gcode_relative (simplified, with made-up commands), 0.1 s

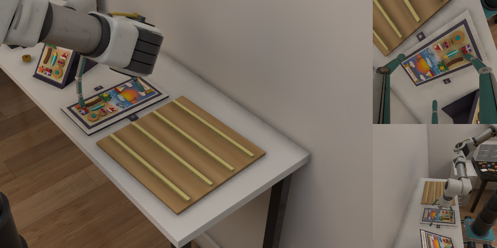R 460 186 51, 23 1 -97, -54 83 -11, 175, tips 0 -96 200, 83 48 199, -83 48 200. Base. Camera -70 -912 925, 45 62 -65, 81 -59 0

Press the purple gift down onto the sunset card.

G91 G1 X0.2 Y-1.6 Z0.6
